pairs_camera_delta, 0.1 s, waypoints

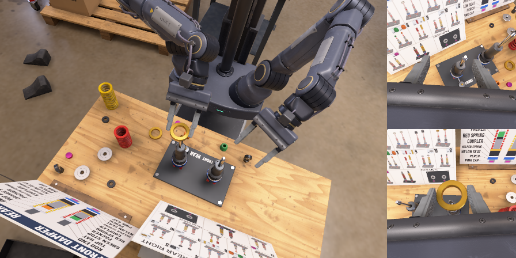R -37 1 668, -27 92 29, -95 -29 6, 54. L 153 64 667, -63 68 38, -60 -74 31, 74. Base. Camera 916, 8 -45 -89

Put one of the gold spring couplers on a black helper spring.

R: position x=+6 y=+8 z=+17 rotation rx=+0.0 ry=-0.6 rz=-1.5 grip=-10 | L: position x=-1 y=+1 z=+0 rotation rx=+0.1 ry=-0.3 rz=-0.9 | base forward=+0 left=+0 turn_left=+0.0
